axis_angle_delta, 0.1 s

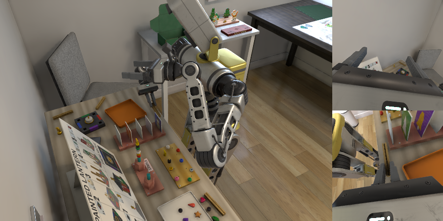R 224 -220 60, 3 77 -64, 100 -3 1, 14. L 426 98 514, 78 -62 -7, -62 -76 -19, 110. Base. Camera 678 885 1003, -34 -69 -64, -89 45 -1

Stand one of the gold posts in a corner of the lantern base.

right position: 1.5 -0.4 4.8; rotation: -0.99 -0.07 0.11 7.2; gripper: 0.0
left position: 0.0 0.0 0.0
base: 0.0 0.0 0.0
